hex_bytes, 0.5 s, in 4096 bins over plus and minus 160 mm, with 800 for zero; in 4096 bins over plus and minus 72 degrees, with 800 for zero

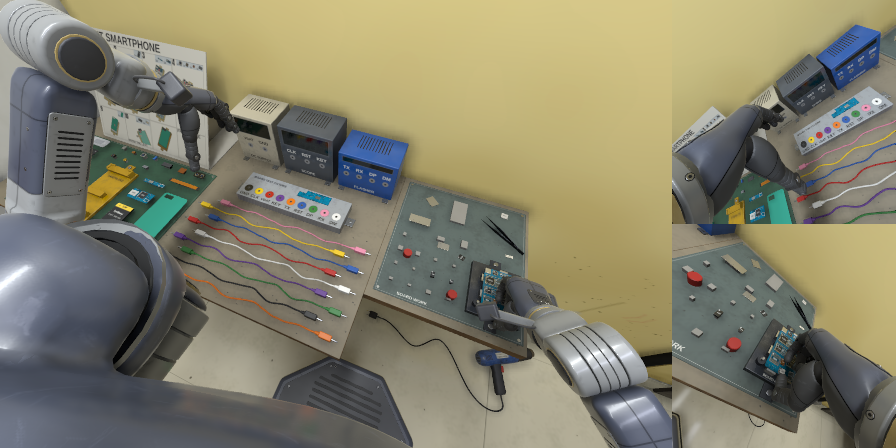R 328 549 165, 1 100 4, 38 -4 93, 10, tips 18 29 106, 18 65 108, 7 44 74, -10 41 66, -22 40 59. L -229 334 408, 0 100 0, -37 0 -93, 96, tips 15 12 123, 21 -106 124, 4 -106 125, -13 -107 122, -28 -104 102. Base. Camera 570, 0 83 56, 100 0 0

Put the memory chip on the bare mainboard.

85C87F7C280580B6A8E31800800800800800800800800800800800800800800800800800800800800800000800800800800800800800800800800800800800800800800800800
